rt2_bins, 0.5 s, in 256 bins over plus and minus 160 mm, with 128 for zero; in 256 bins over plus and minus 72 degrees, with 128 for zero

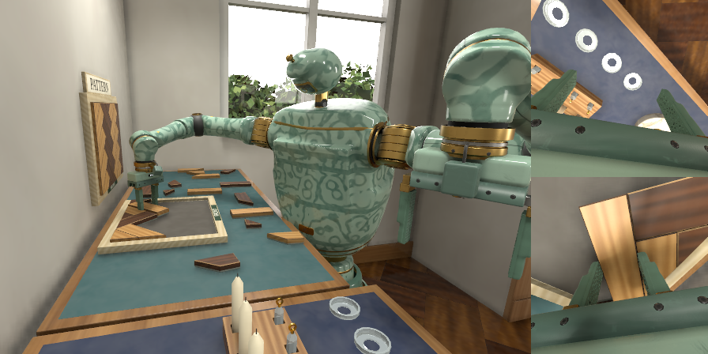R 476 -447 42, 0 1 -100, 97 26 0, 49. L 482 456 214, -1 0 -100, 0 100 0, 110. Base. Camera 895 521 378, -70 -68 -23, -70 71 3

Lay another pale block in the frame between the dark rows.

0 128 129 128 127 128 128 107 128 128 128 128 128 128 0 128 128 128
